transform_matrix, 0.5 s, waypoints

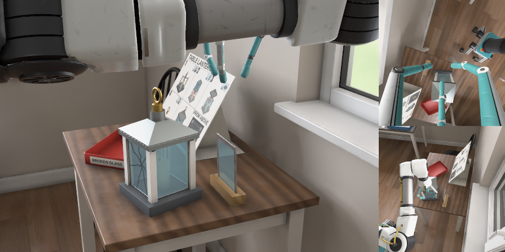R 375 -522 381, -1 0 -100, 0 100 0, 57, tips 0 -35 200, 31 17 199, -31 17 199. Base. Camera -518 -256 605, 92 -19 -35, -21 -98 -1
matrix: -1.000 -0.002 -0.006 0.375 -0.002 1.000 -0.003 -0.522 0.006 -0.003 -1.000 0.381; gripper: 0.057; thumb: 0.000 -0.035 0.200; index: 0.031 0.017 0.199; middle: -0.031 0.017 0.199
base: 0.000 0.000 0.000

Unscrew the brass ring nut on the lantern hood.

matrix: -1.000 -0.001 -0.001 0.374 -0.001 1.000 0.005 -0.530 0.001 0.005 -1.000 0.378; gripper: 0.058; thumb: 0.000 -0.035 0.199
base: 0.052 0.030 0.050
